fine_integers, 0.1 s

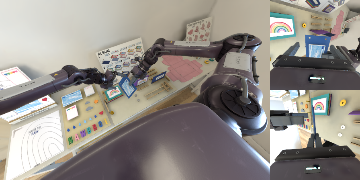R 436 -198 203, -2 68 -73, 6 -73 -68, 5. L 496 -135 196, -1 -71 -71, -1 -71 71, 110. Base. Head -31 58. Camera 115 -38 700, 45 -27 -85, -51 -86 0
43588,-19762,20314,-23920,-868,-75,495,49582,-13510,19626,23559,-132,-61,10972,0,0,0,-5369,10116

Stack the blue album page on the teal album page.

43679,-18392,20018,-23591,74,-47,42,49557,-13532,19636,23550,-121,-47,10972,19,-4,-4,-5362,10114
